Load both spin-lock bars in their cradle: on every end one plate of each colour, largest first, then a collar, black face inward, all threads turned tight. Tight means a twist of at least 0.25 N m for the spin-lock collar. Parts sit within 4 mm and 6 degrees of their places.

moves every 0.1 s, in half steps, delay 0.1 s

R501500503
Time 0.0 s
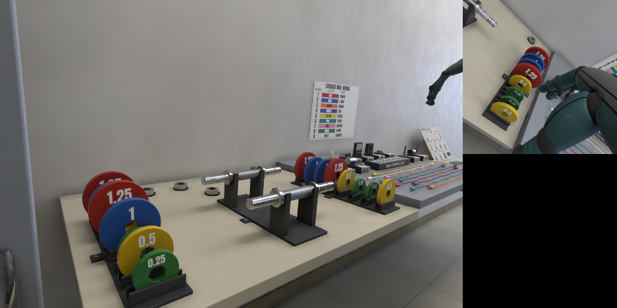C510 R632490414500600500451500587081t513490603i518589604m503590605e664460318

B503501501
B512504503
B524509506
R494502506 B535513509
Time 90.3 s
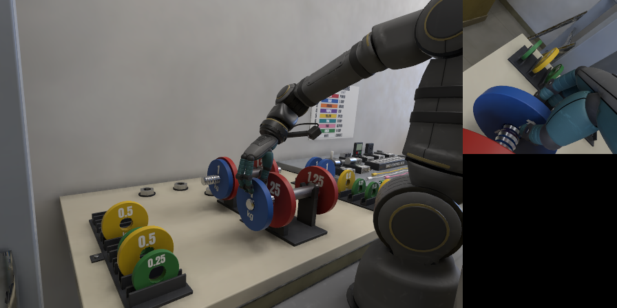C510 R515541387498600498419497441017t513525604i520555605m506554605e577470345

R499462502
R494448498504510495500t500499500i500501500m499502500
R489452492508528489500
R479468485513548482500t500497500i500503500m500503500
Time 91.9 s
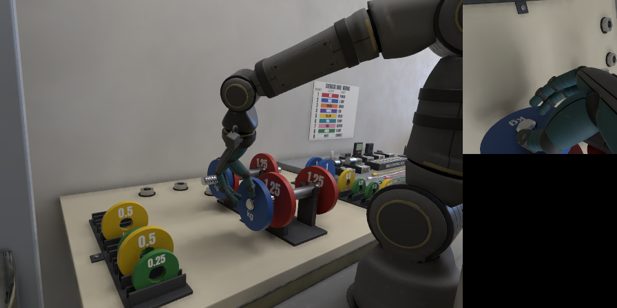C510 R510545383551586500432540561029t513519604i520561605m505560605e573470336

R529516521
R532506523
R535500527t499499500
R534500527t498499500
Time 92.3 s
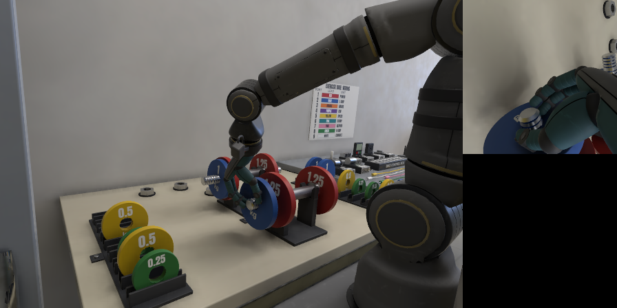C510 R515548387551586499434540563029t514519604i520561605m505560605e574470336

R536500529
R529500521t498499500
Rt498499500m500501500
hold
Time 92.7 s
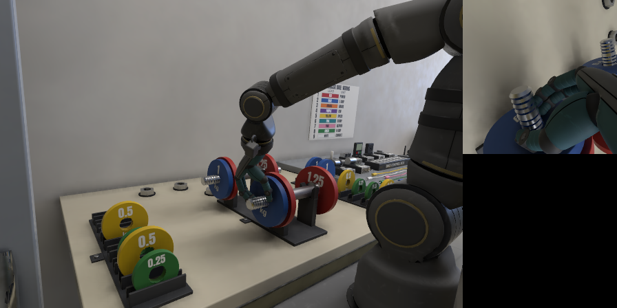C510 R520548391551586499434540563030t514518604i520561605m505561605e575470334

R502498504
Rt497499500i500499500
hold
R495488496
R482468487
R458458470501502506500t499500500
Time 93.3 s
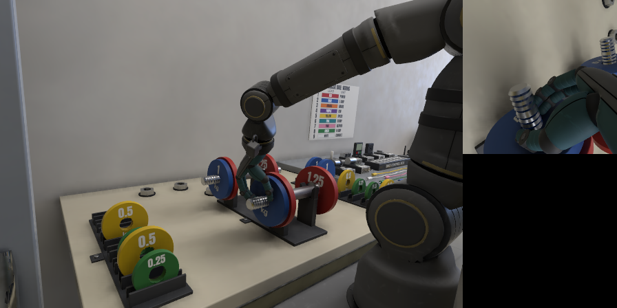C510 R520547390551586499434541563031t512518604i520562606m506561605e575470334

R430462447503506517500t502510499i499494499m500495499
R407476428503512527500t502511498i499494499
R393488416504516535500t502511498i499494499m500494499
R385496410505518538500t500499501i500498501m500498501
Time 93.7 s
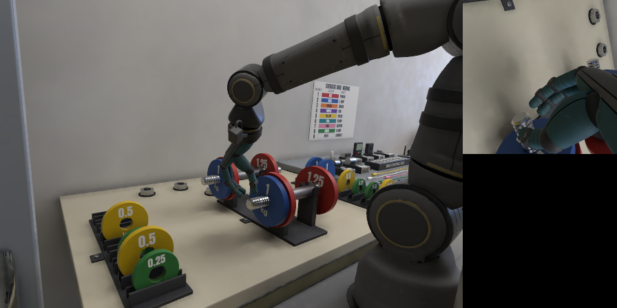C510 R506541380542591499433532567018t513526603i519557605m506557604e575470334

R384498408506518539500t500503500i500498500m500498500
R384502408505518541500t499495502i501501501m500500501
R385506410505518541500
R396510418502516538500
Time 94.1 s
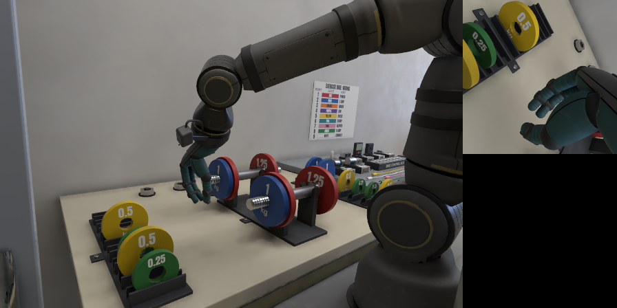C510 R484541364519598499436513576016t513526604i520555605m505555605e568470338

R416512432502512531500t500498500
R442510453501508523500
R470506476501504513500
hold
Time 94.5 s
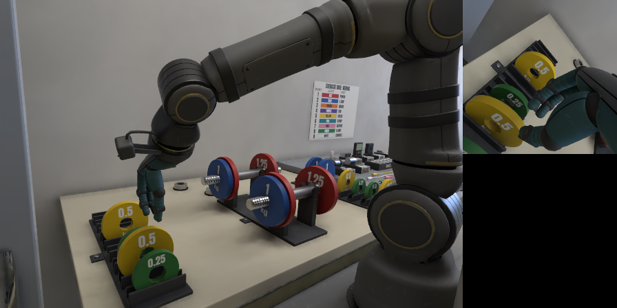C510 R470543352502600500441501580020t512523604i520556606m506556605e560470345

R499500502500500503500
hold
hold
hold
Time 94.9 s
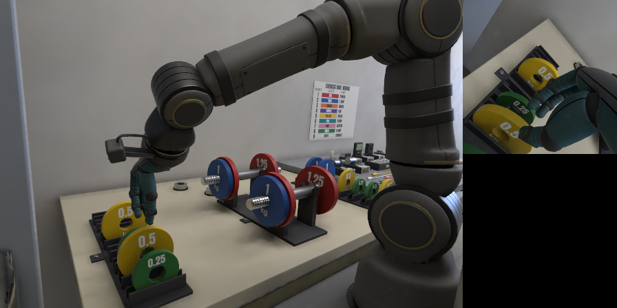C510 R469543351500600500441500581020t512523604i520556606m506556605e560470345

hold
hold
R502498504
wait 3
R500520503
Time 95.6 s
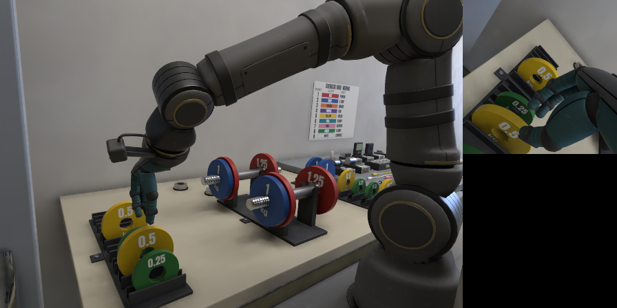C510 R469543352500600500441500581020t512523604i520556606m506556605e560470344

R500540503
R500554503
R502550501
R502534501
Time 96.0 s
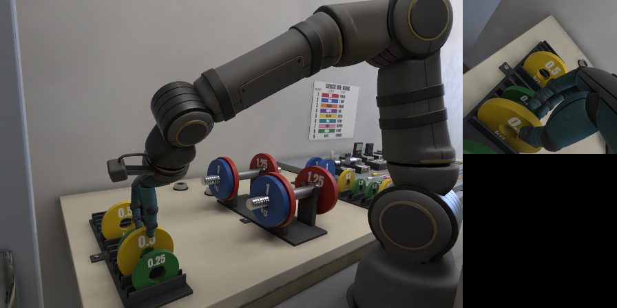C510 R469551352500600500441500581020t512523604i520556606m506556605e557471347

hold
hold
Rt500503500i500496500m500497500
Rt500505500i500494500m500495500
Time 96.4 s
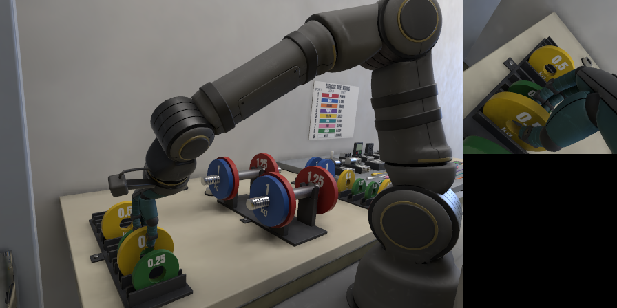C510 R469553352500600500441500581019t512523604i520555606m506555605e556471348

Ri500494500m500494500
Rt500504500i500494500m500494500
Rt500504500i500493500m500494500
Rt500502500i500498499m500498499
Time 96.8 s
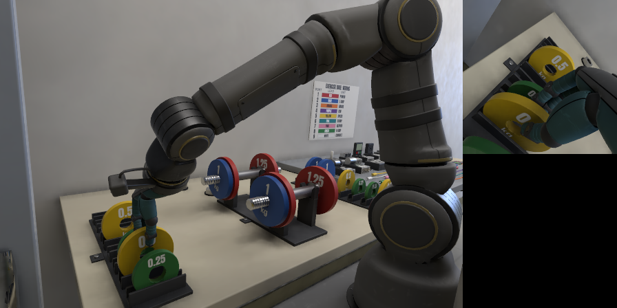C510 R469553352500600500441500581009t513527605i520549606m506549606e556471348

Rt501508498i499496498m500497498
Rt502516494i498493496m499494496
Rt503522491i497490496m499491495
Ri498489496
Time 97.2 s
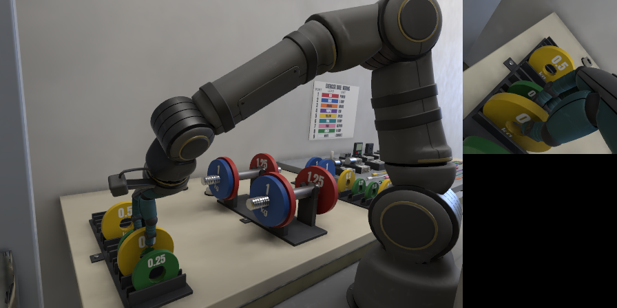C510 R469553352500600500441500581006t513529604i520548605m505549605e556471348

Ri498488496m499490496
Rt502520492
Rm499490495
hold
R500496503
R500476503
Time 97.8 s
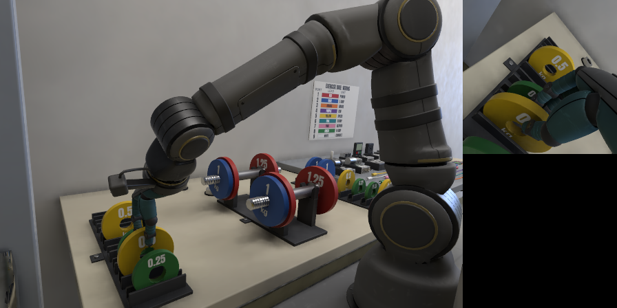C510 R469553352500600500441500581006t513529604i521548606m504548605e556471348

R504454505498498499500
R522442521498488499500
R544444544498474499500
R570458570500458500500
